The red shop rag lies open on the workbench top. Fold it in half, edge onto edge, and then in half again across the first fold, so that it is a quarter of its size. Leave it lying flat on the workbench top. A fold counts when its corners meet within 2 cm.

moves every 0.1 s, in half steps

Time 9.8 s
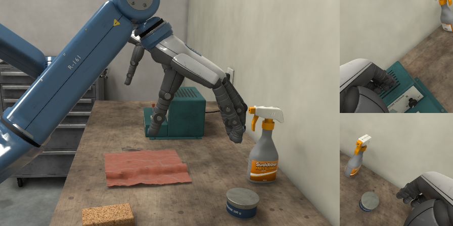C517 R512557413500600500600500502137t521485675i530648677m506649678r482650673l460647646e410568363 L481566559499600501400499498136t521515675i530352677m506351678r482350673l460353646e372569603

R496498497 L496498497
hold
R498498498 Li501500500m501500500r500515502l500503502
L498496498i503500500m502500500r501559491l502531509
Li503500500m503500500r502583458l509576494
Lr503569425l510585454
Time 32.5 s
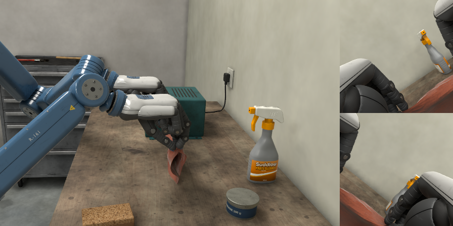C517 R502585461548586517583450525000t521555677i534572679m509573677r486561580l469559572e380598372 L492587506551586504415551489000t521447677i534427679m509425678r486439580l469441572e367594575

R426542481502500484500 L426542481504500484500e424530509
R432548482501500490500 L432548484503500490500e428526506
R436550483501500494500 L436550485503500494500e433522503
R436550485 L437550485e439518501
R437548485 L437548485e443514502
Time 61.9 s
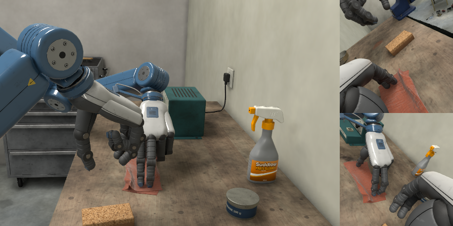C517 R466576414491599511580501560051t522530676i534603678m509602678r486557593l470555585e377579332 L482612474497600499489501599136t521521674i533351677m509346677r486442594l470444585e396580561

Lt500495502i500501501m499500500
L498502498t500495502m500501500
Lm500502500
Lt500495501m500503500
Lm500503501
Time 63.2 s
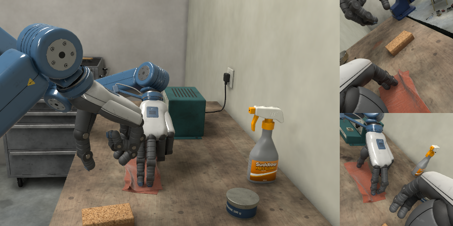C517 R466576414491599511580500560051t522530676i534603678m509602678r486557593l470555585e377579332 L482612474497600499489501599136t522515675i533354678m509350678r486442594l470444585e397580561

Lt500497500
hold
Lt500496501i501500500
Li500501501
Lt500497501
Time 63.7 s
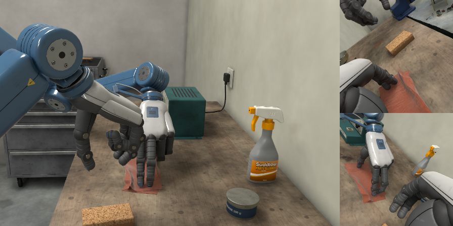C517 R466576414491599511580500560051t522530676i534603678m509602678r486557593l470555585e377579332 L482612474497600499489501599136t522514675i534351677m509351678r486442594l470444585e397580561

hold
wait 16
Lt501497500
hold
hold
hold
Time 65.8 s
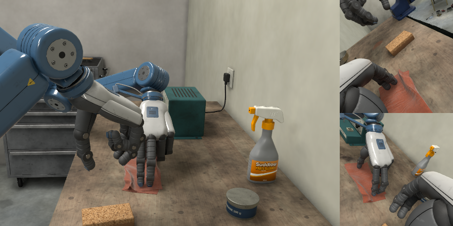C517 R466576414491599511580500560051t522530676i534603678m509602678r486557593l470555585e377579332 L482612474497600499490501599136t522511675i534351677m509351678r486442594l470444585e397580561

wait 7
Lt500499500m499503501
hold
hold
Lt500499501
Lm500503501
hold
hold
hold
hold
hold
hold
Lm500502501
Lm500502500
Lt499500500
hold
hold
hold
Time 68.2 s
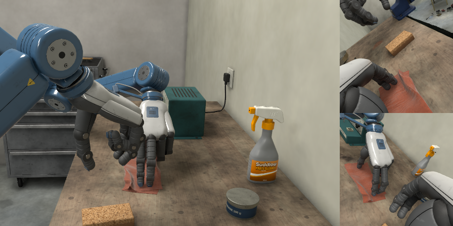C517 R466576414491599511580500560051t522530676i534603678m509602678r486557593l470555585e377579332 L482612474497600499489501599136t522511676i534351677m509351678r486442594l470444585e397580561

hold
hold
hold
hold
hold
Lm500501501
hold
hold
Lt500499500m500501500
hold
hold
hold
hold
hold
Lm500502500
hold
hold
Lt501500500
Lm500502501
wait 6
Lt500499500
hold
hold
hold
hold
L496504499
hold
hold
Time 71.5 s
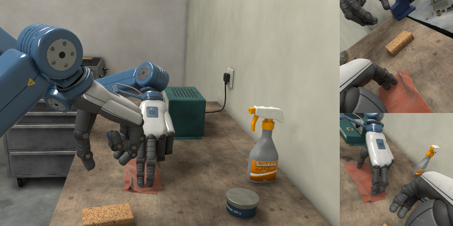C517 R466576414491599511580500560051t522530676i534603678m509602678r486557593l470555585e377579332 L482612474498600499489501599136t522511675i534351677m509351678r486442594l470444585e397580561

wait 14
Lt501500500
hold
hold
L498488500t500493502i500507501m500503500
L498478500t499495502i500510502m500505500
L503474505499508504500i500508501m500505500
L509478509499516506500t499500500m500505500
L518486513499526508500m500505500
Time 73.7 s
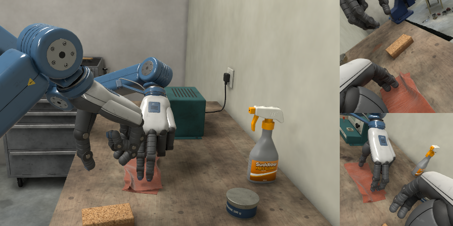C517 R466576414491599511580500560051t522530676i534603678m509602678r486557593l470555585e377579332 L483608475495600499495501600126t521506677i533361678m509357678r486442594l470444585e400577561

L522494515501530510500t500498500i500501500m500501500
L524498516501532510500t500491502i500504501m500503501r500500497l500500497
L522500517499530510500t501500500i500501500m500501500r500501500l500501500
L516500512499526508500t500503499i500498500m500502500l500500501
L511500510501518506500
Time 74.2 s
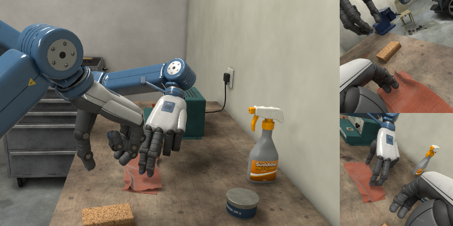C517 R466576414491599511580501560051t522530676i534603678m509602678r486557593l470555585e377579332 L489608479487599500521503598121t521504677i533363678m509361678r486443593l470445584e411567554

L504498503502510502500
hold
hold
hold
L498502500500500500500
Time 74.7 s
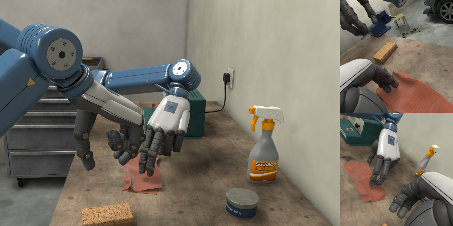C517 R466576414491599511580500560051t522530676i534603678m509602678r486557593l470555585e377579332 L489608480485599501526503597124t521506677i533361678m509361678r486443594l470445585e412565552

L496508499
L496512497
L496510497
L496508497
L496506499
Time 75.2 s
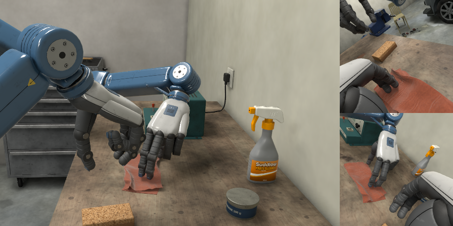C517 R466576414491599511580501560051t522530676i534603678m509602678r486557593l470555585e377579332 L489611480485599501526503597124t521506677i533361678m509361678r486443594l470445585e412566552

L496506499
L496504499
L496504499
L496506499
hold
L496504499
hold
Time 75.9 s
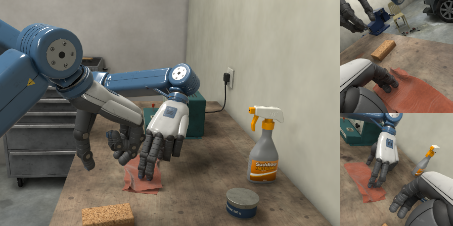C517 R466576414491599511580500560051t522530676i534603678m509602678r486557593l470555585e377579332 L489612480486599501526503597124t521507676i533361678m509361678r486443594l470445585e412566552

hold
L496496499
L496494499498500500500m500499500
L496488499t501499501
L496482497498500500500t501500500
L495482495
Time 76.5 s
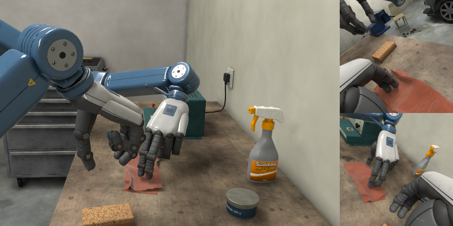C517 R466576414491599511580501560051t522530676i534603678m509602678r486557593l470555585e377579332 L489610480486599500526503597124t521506677i533361678m509360678r486443594l470445585e412566552

L495488495
L494494497
hold
hold
hold
L498498498500498500500
